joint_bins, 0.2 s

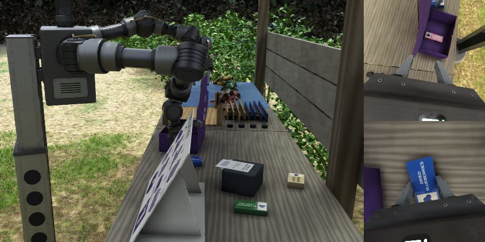R joints 92 35 -126 121 -59 -31 4, 454 -270 21, 26 -6 -96, -21 -98 0, 58. L joints 108 9 -141 49 -24 73 -130, 670 127 250, -23 -51 -83, -90 43 -2, 55. Torso joints 787. Base. Camera -17 -1575 562, 32 91 -27, 95 -33 1

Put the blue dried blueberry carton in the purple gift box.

128 128 128 128 128 128 128 127 128 128 128 128 128 128 128 128 128 128 128 128
